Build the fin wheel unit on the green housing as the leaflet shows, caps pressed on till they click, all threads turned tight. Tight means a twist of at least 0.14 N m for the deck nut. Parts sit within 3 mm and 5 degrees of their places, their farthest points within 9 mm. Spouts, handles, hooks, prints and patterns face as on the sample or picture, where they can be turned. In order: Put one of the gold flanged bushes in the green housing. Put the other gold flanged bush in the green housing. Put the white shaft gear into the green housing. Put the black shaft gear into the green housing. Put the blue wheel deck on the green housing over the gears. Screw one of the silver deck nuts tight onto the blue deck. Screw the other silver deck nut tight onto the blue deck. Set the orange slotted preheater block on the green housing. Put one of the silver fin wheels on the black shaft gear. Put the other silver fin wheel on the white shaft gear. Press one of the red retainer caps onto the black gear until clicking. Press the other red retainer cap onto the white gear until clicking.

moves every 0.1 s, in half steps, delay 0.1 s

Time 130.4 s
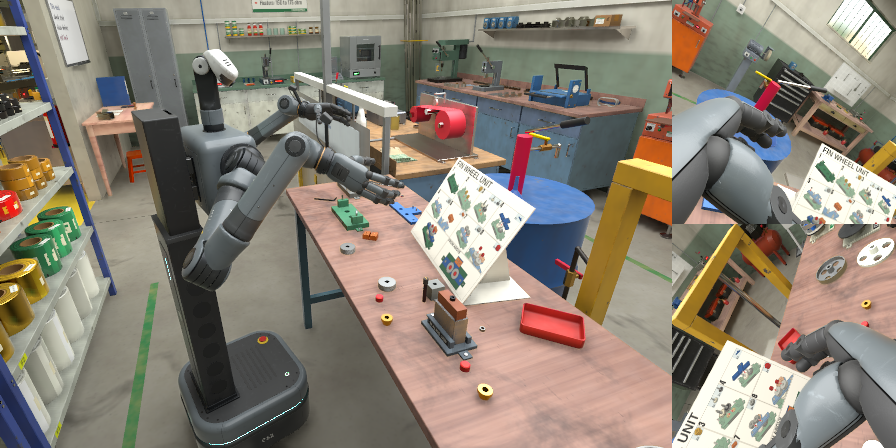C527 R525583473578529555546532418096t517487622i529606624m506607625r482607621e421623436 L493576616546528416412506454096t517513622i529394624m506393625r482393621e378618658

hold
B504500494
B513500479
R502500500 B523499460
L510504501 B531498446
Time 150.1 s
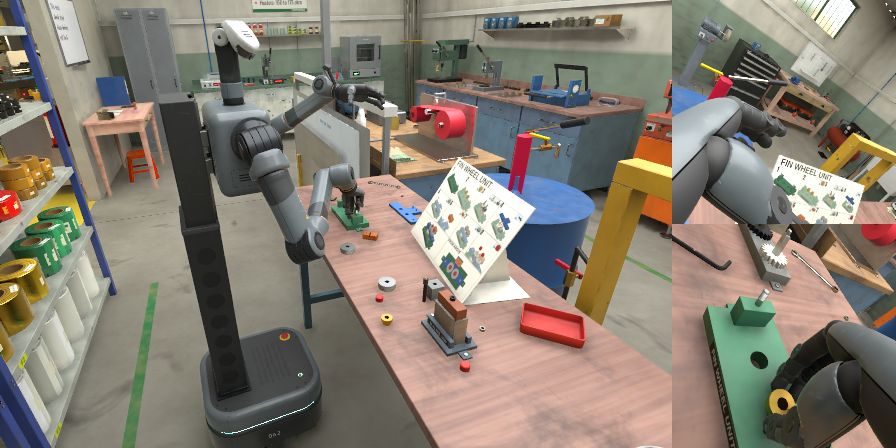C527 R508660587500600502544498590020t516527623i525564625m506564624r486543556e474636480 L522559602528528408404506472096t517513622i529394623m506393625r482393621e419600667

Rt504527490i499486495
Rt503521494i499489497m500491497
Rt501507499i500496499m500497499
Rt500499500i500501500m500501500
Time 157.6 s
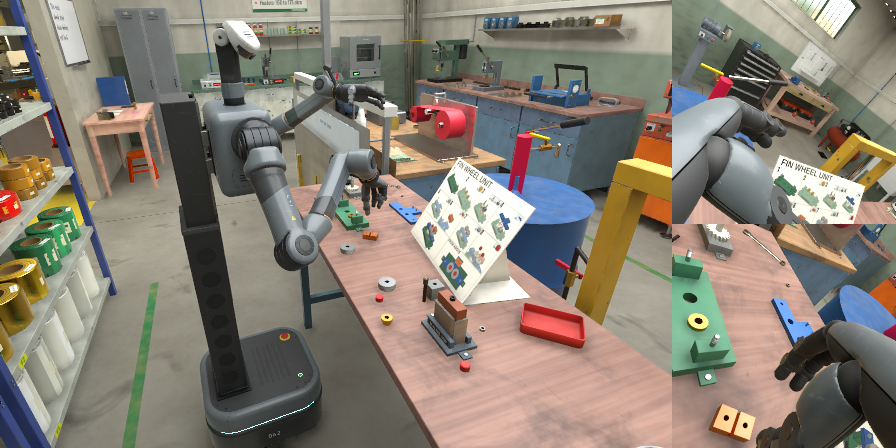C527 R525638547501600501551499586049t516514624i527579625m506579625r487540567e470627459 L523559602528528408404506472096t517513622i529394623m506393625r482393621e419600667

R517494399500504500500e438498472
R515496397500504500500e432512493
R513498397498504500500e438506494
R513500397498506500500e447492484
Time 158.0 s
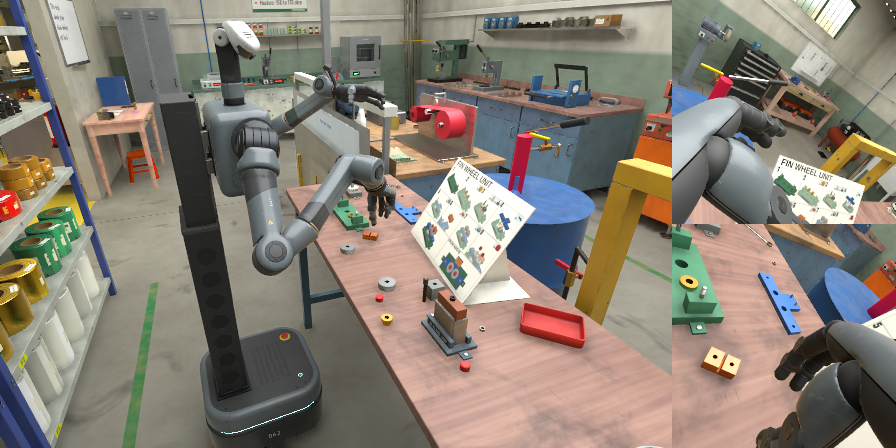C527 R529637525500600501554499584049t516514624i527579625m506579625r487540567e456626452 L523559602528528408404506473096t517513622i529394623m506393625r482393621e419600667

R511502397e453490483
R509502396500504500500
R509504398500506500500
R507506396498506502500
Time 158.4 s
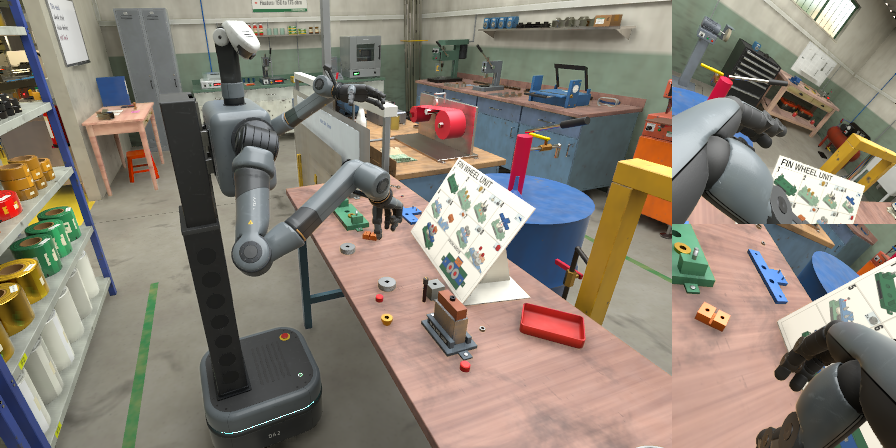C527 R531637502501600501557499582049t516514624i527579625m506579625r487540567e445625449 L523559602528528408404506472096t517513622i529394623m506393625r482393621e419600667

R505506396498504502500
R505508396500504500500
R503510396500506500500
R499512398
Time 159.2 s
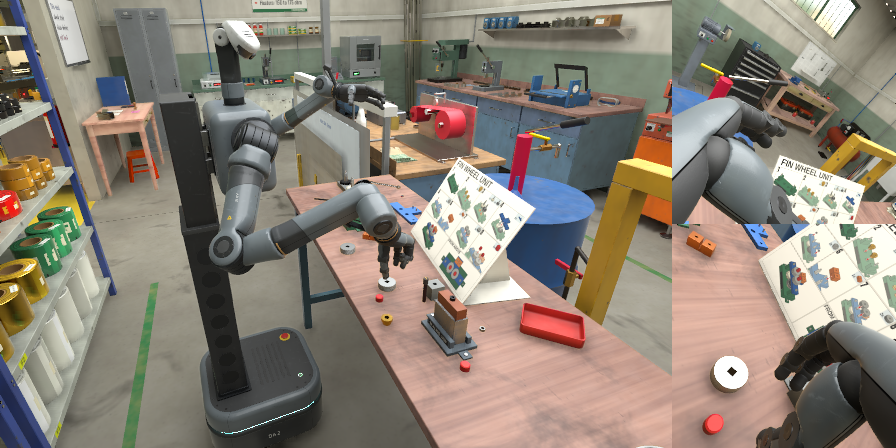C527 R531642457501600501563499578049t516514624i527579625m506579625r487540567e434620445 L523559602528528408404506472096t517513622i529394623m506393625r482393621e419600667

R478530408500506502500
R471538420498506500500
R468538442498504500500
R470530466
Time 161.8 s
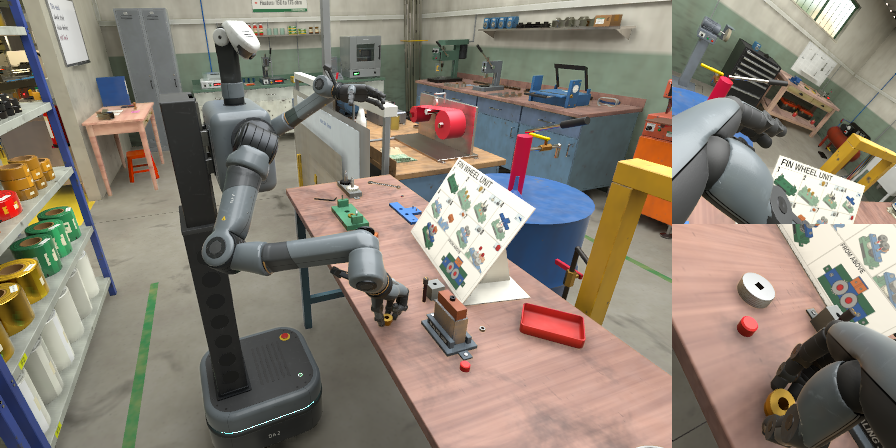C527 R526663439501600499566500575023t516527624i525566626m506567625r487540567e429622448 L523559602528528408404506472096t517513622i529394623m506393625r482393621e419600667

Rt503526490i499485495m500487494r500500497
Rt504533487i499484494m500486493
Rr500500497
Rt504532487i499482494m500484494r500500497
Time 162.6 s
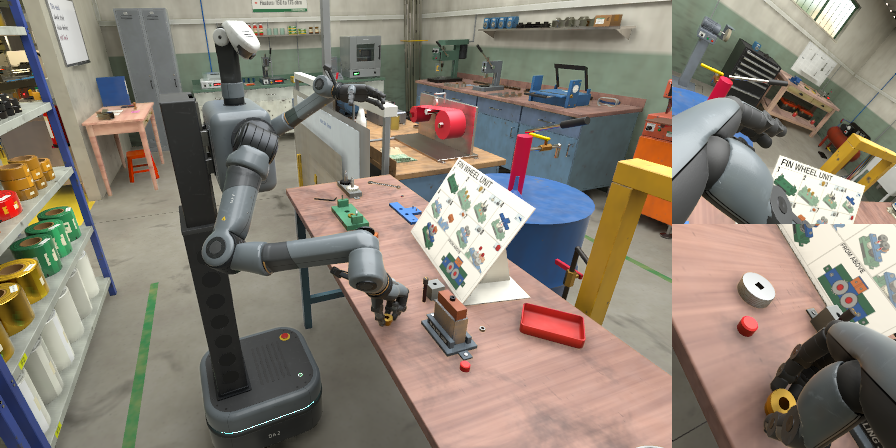C527 R526664439501600499566500575019t516528623i525564625m506565624r487540560e429622448 L523559602528528408404506472096t517513622i529394623m506393625r482393621e419600667

R511468509t503520493i499488496m500490496r500501498
R522452526500496500500t503519494i499489496
R531442546500492500500t503518495i499489497r500501499
R527442570500490500500t503520494r500501499
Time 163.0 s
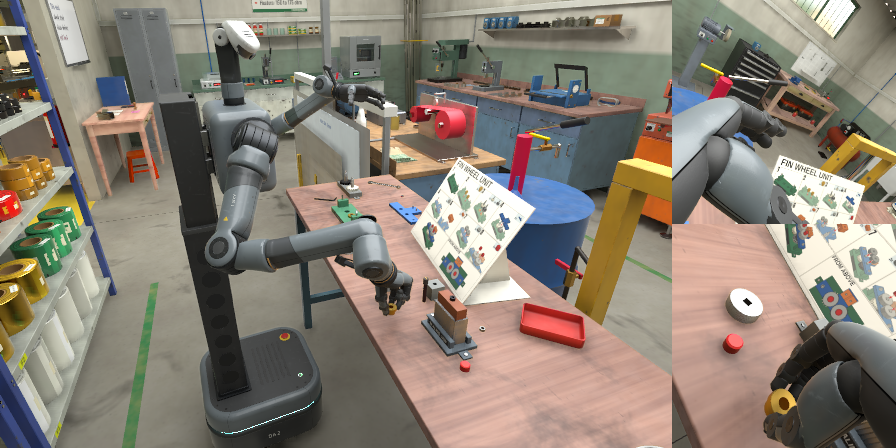C527 R529655442501600499565500576020t516528623i525564625m506565625r487541558e431621447 L522559602528528408404506472096t517513622i529394623m506393625r482393621e419600667

R520450588500488500500t503523493i499487496m500489496r500501499
R513458597500486500500r500501499
R507466603500484500500
R503472604502486500500t503522493
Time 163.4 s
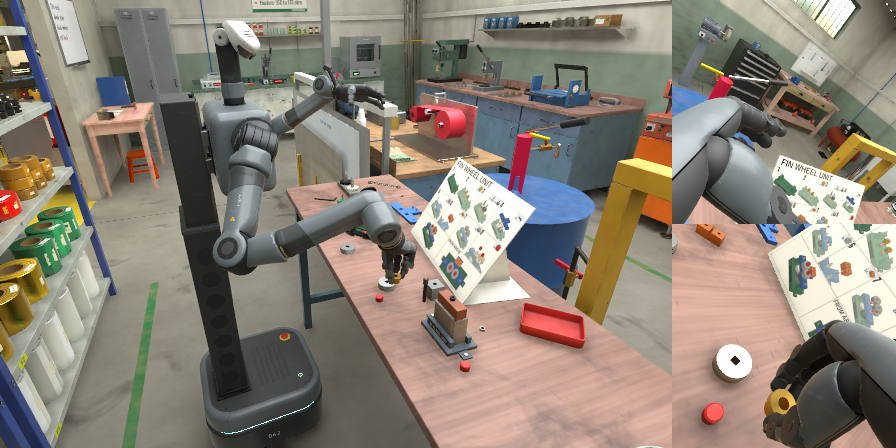C527 R533645461501600498557501582020t516528623i525564625m506565625r486542557e436621446 L523559602528528408404506472096t517513622i529394623m506393625r482393621e419600667

R501476606502486500500
R497480606502486500500
R495484606502486500500t503521493i499488496m500490496
R493488606502486500500
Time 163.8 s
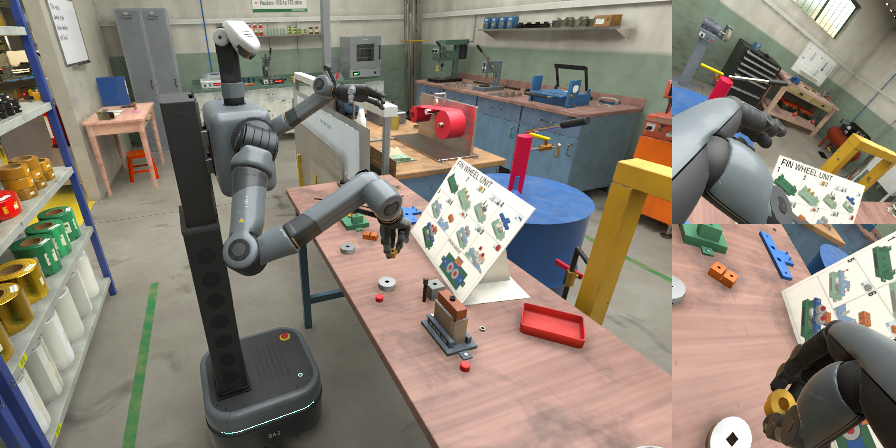C527 R533641485501600499548500588020t516528623i525564625m506565625r486542556e441622447 L523559602528528408404506472096t517513622i529394623m506393625r482393621e419600667

R493488606500486500500e537512513
R491490606500486500500
R489492607502486500500
R487494607502486498500
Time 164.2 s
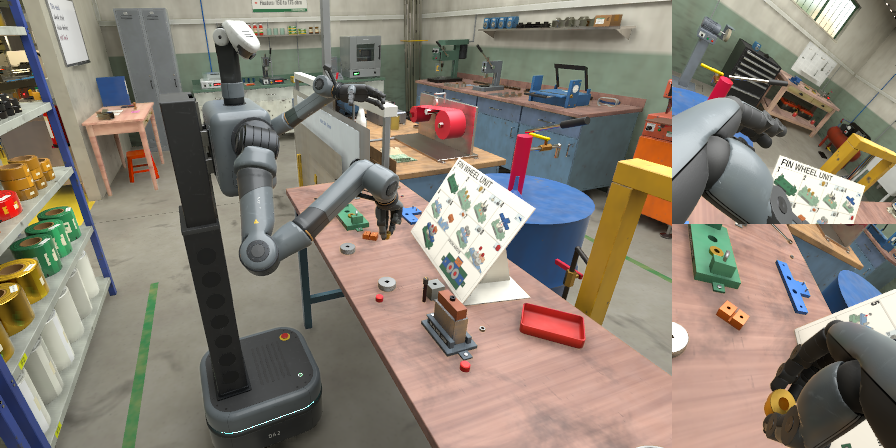C527 R531638508501600499538501592020t516528623i525564625m506565625r486542556e449624449 L523559602528528408404506472096t517513622i529394623m506393625r482393621e419600667

R485496605502488498500
R485498605502486500500
R485500605500486500500
R483502607500486500500e557514542
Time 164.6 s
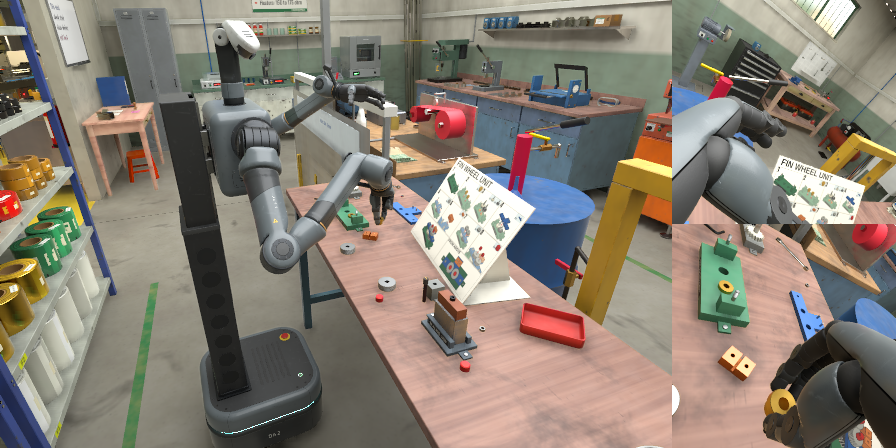C527 R528638531501600499529500596020t516528623i525564625m506565625r486542556e460625453 L522559602528528408404506472096t517513622i529394623m506393625r482393621e419600667

R479504607502486500500e553518550
R477504607502486500500e550516554
R477506605502488500500
R477510603502486498500
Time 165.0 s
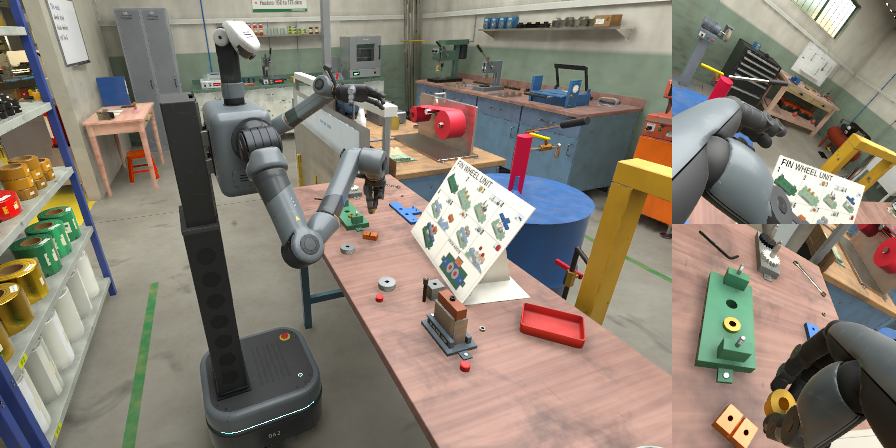C527 R524639554501600499519501598020t516528623i525564625m506565625r486542556e473628463 L523559602528528408404506472096t517513622i529394623m506393625r482393621e419600667

R475514603502486498500
R471516602502486500500
R467518600502486500500
R463524598502486500500e517510571
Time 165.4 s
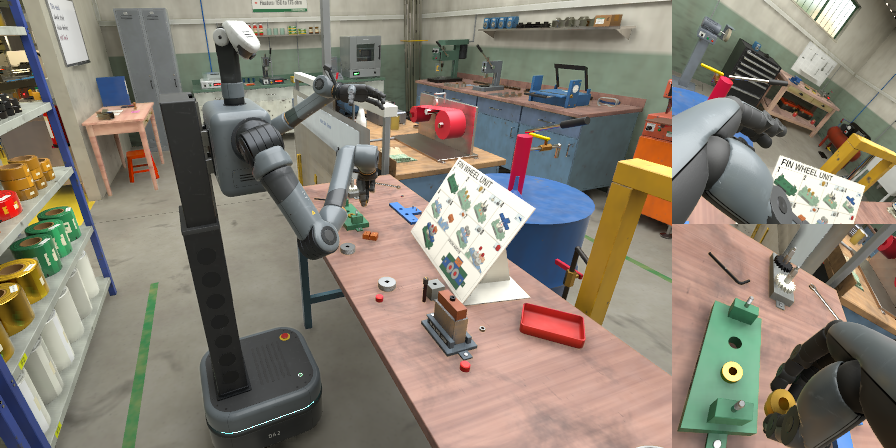C527 R518642577501600500508500600020t516528623i525564625m506565625r486542556e483630477 L523559602528528408404506472096t517513622i529394623m506393625r482393621e419600667

R460532591502486500500e508510567
R454540581502484500500e500510554
R454544563502486500500
R461540537502490500500
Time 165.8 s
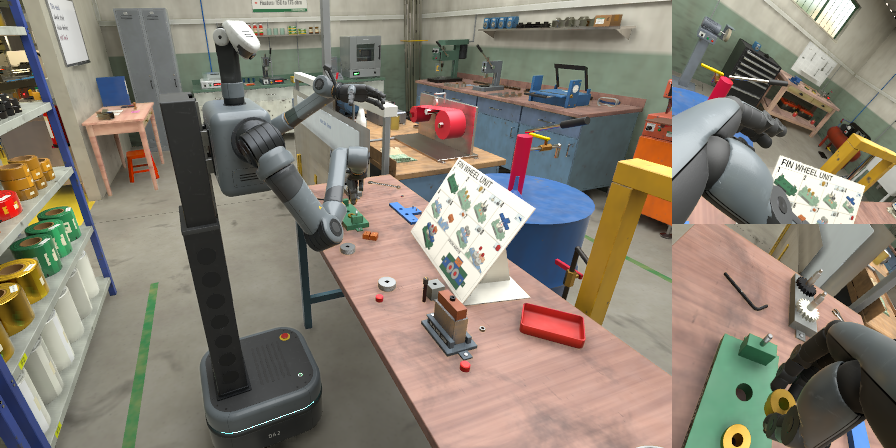C527 R509650596501600500497500600020t516528623i525564625m506565625r486542556e486632491 L523559603528528408404506472096t517513622i529394623m506393625r482393621e419600667

R471532516502494500500
R484518503
hold
hold
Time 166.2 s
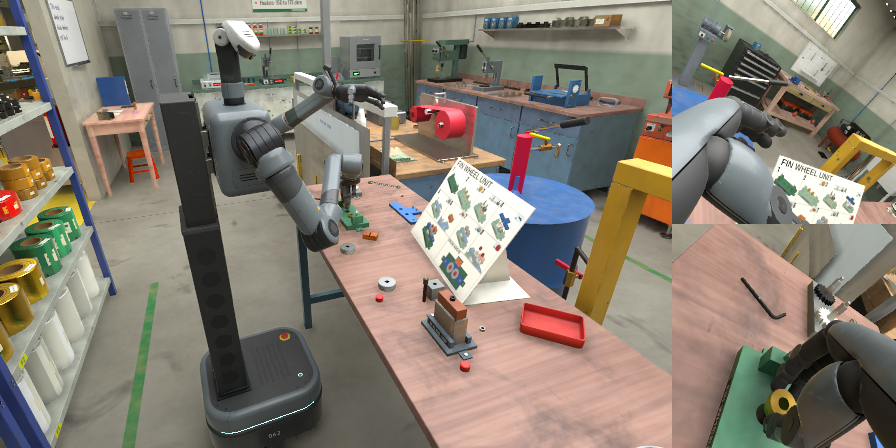C527 R503655599501600501493499600020t516528623i525564625m506565625r486542556e483633493 L522559602528528408404506472096t517513622i529394623m506393625r482393621e419600667

hold
R500506498
R500514496
R500518496
R500516498
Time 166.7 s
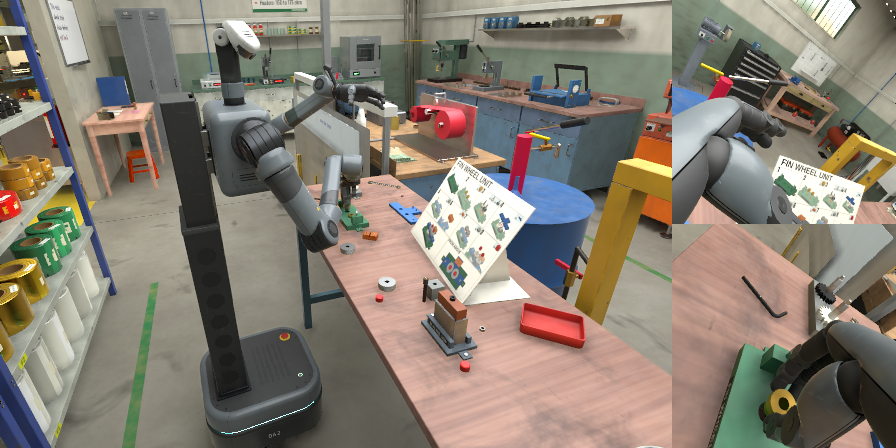C527 R504657599501600501493499600020t516528623i525564625m506565625r486542556e483634493 L523559602528528408404506472096t517513622i529394623m506393625r482393621e419600667

R500514500
R500514500
R500514500
R500514498
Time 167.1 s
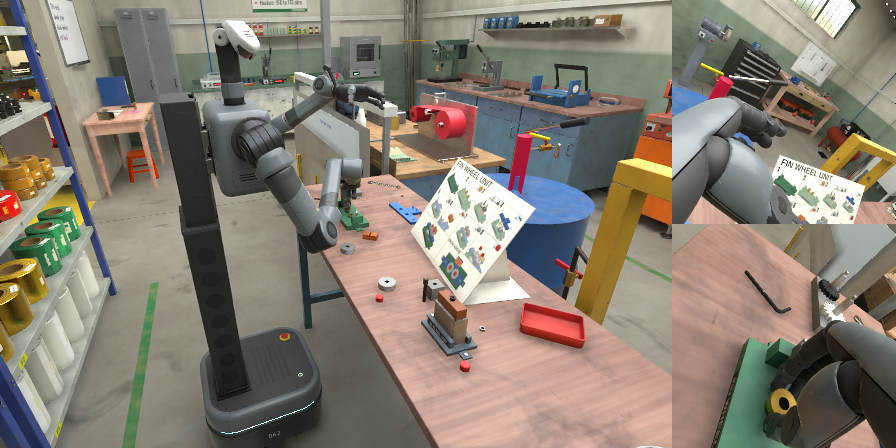C527 R504660599501600501493499600020t516528623i525564625m506565625r486542556e482634492 L522559602528528408404506472096t517513622i529394623m506393625r482393621e419600667

R500512498500502502500t503523493i499488496m500489496
hold
hold
Rt502512497i500493498m500494498
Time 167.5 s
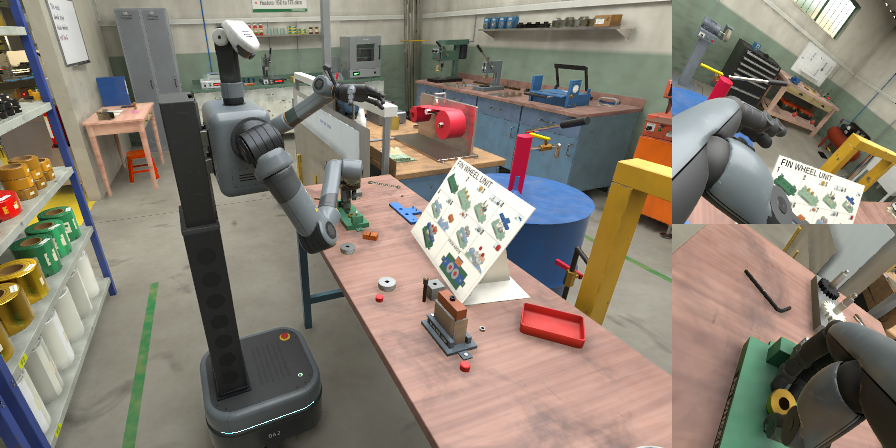C527 R504660599500600502494498600020t516528623i525564625m506565625r486542556e482634492 L522559602528528408404506472096t517513622i529394623m506393625r482393621e419600667

Rt501500500i500499500m500499500
Rt500499500i500501500m500501500
R500514498t500498500i500502500m500502500
Rt500498500i500503500m500502500
Rt500497500i500503500m500503500
Rt500495500i500505500m500504499
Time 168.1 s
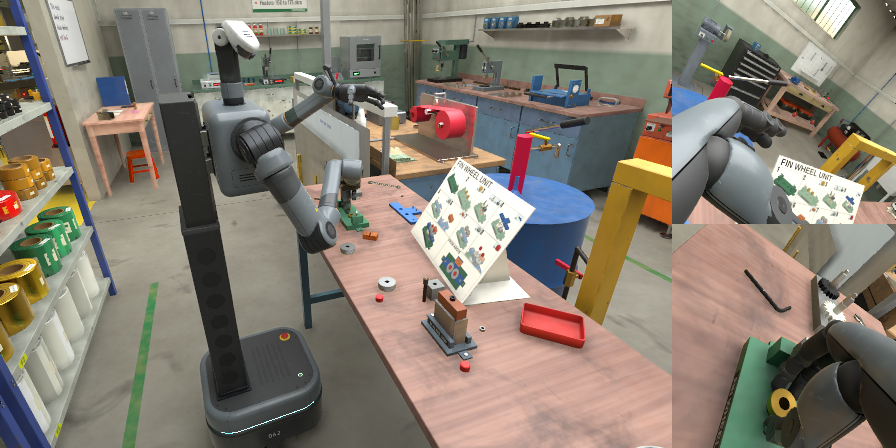C527 R504660599500600502494498600024t516526622i525566624m506568624r486542556e482634492 L522559602528528408404506472096t517513622i529394623m506393625r482393621e419600667

Rt500494501i501505501m500504500
Rt500493501i501506501m500504500
Rt500492502m500504501
R500504500i501506501m500504501
R500490500t500491502m500504501
R500478502500498500500i500503500m500504501
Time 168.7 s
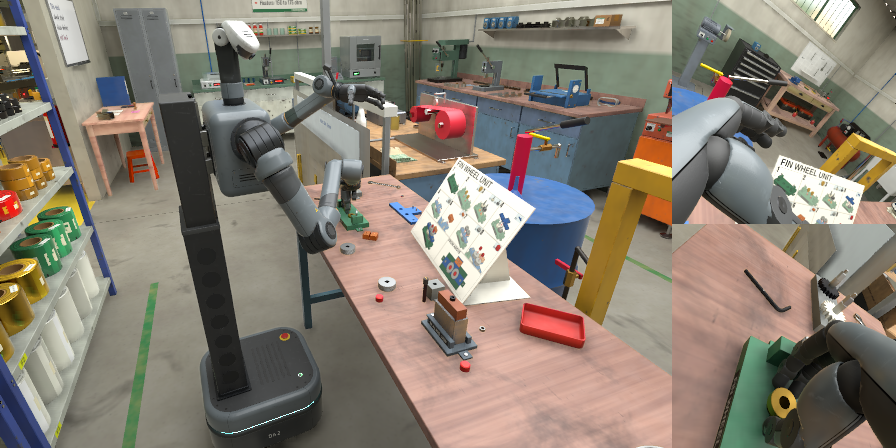C527 R504660599500600502494498600030t516524623i526570625m506570624r486542556e482634492 L522559602528528408404506472096t517513622i529394623m506393625r482393621e419600667

R500468502t500500499i500499500
R500474500t500504499m500499500r500499503
R500486498t500505500m500498500r500499505
Rr500500506
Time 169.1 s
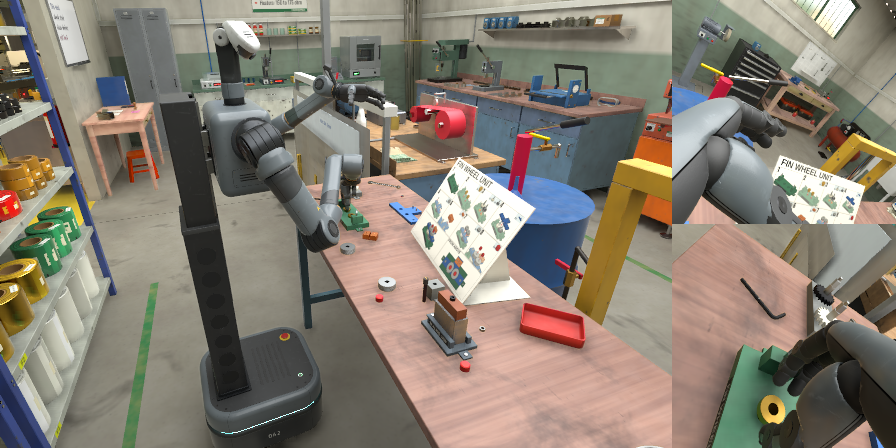C527 R504655599500600502493498600036t516520623i526572625m506573625r487542557e483633493 L522559602528528408404506472096t517513622i529394623m506393625r482393621e419600667

Ri500499499r500499506
Rm500499500r500499505
Rt501506500i499494500m500494500r500499504
R502500500498502498500i500496500
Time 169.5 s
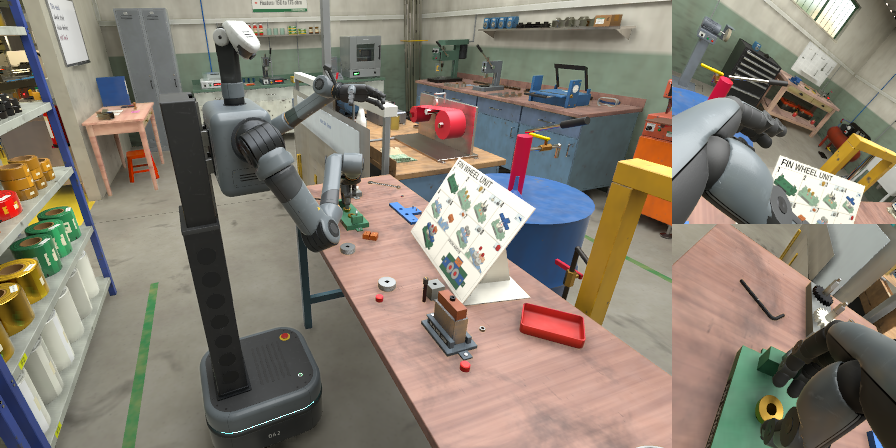C527 R504655599500600502493498600031t516523624i526570624m506571625r487541565e483633493 L523559602528528408404506472096t517513622i529394623m506393625r482393621e419600667

Rt500506499i500496500m500494499
Rt500505500i500495500m500494500
Rt500504500m500494500
R500500498t500504500i500495500m500495500
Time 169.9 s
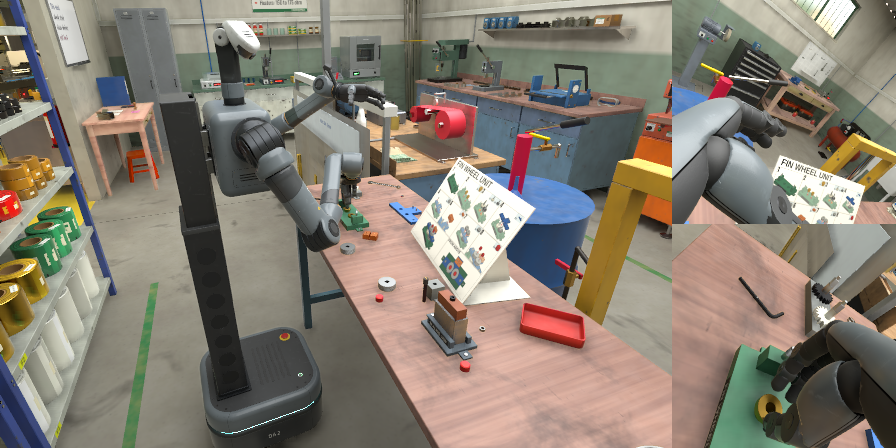C527 R504655599501600501494499600018t517530624i525565625m506564625r487540567e484633493 L523559602528528408404506472096t517513622i529394623m506393625r482393621e419600667

Rt500505500i499495500m500494500
Rt500505500i499495500m500494500
Rt500505500i499494500m500494500
Rt500505500i499494500m500495500
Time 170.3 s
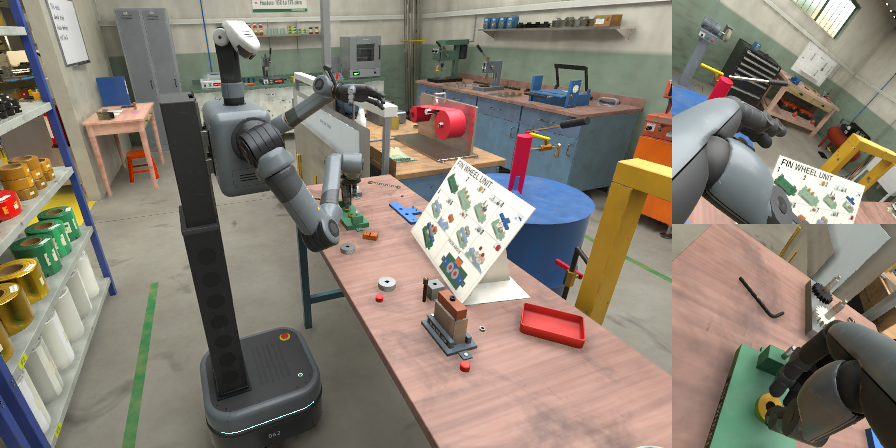C527 R504655598501600501494499600006t517535624i525559625m506556625r487540567e484633493 L523559602528528408404506472096t517513622i529394623m506393625r482393621e419600667

Rt500505500i499494500
Rt500501499i500498499m500498499
R500504500t501511496i499493497m500494497r500500499
R500512500t503524490i499487495m500489494r500500497
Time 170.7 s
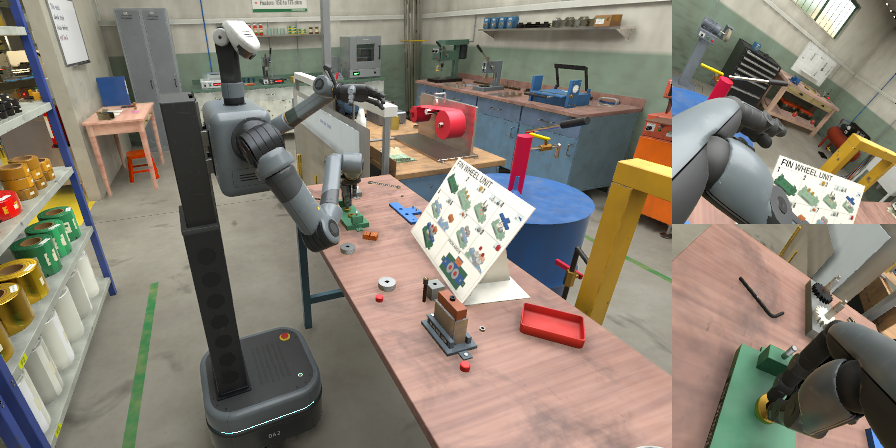C527 R504655598501600501494499600000t517540624i524553625m506551625r487540567e484633493 L523559602528528408404506472096t517513622i529394623m506393625r482393621e419600667

R500520500t504527488i499485494m500488493
R500524500t502518493i499489496m500493496r500500497
R500524500t501509496i500494497m500497498r500500497
R500528498t503521490i499488494m500492495r500500497
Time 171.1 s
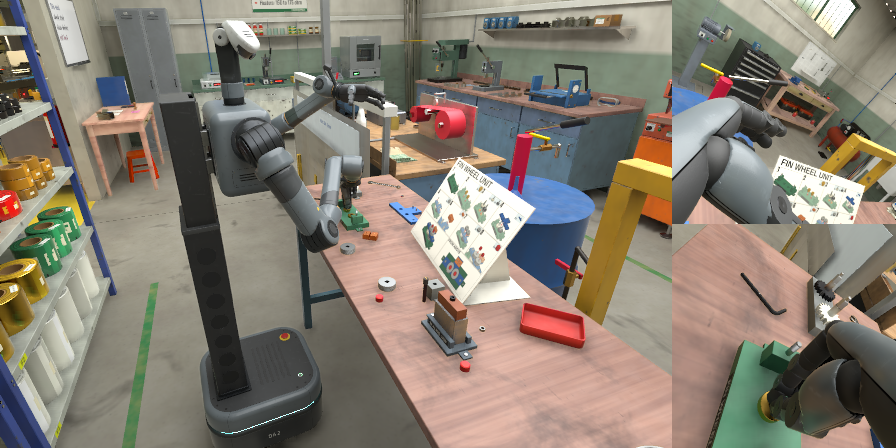C527 R504657599501600501494499600000t516543623i524551625m506548623r487540564e483633492 L522559602528528408404506472096t517513622i529394623m506393625r482393621e419600667

R498532498t506534480i499482490m500485490r500500497
R498540498t506535480i498481490r500500497
R498544496496500502500
Ri499483492r500501498
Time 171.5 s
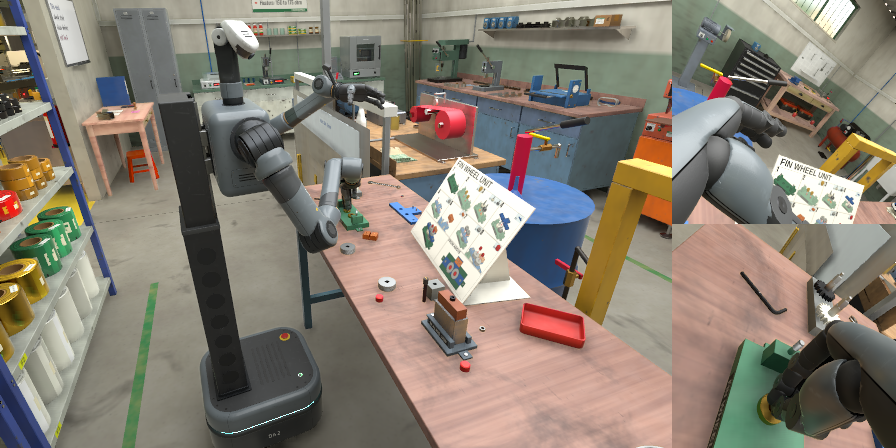C527 R504659599502600503494497600000t515544622i524549623m506547623r487540560e482634492 L522559602528528408404506472096t517513622i529394623m506393625r482393621e419600667

Rr500501498
hold
R501544492r500501499
R501536492
R501522492r500501499
R500498494
